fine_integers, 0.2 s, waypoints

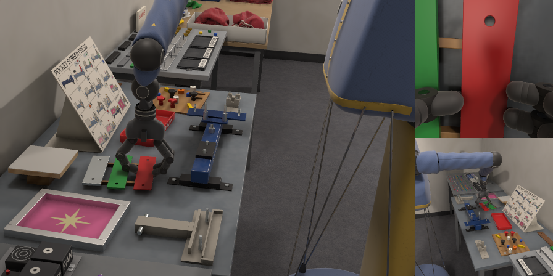R 688 221 17, 0 0 -100, -99 -12 0, 41, tips 0 -32 159, 15 31 161, -15 31 161. Base. Camera 395 1630 801, 7 -90 -42, -99 -10 5
68815,22066,1734,23462,-20889,-36,4114,0,-3218,15907,1517,3144,16058,-1517,3148,16058,0,0,0

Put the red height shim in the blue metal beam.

68787,22090,2303,23372,-20993,-16,2658,0,-1921,15298,1517,2046,15658,-1517,2052,15643,0,0,0
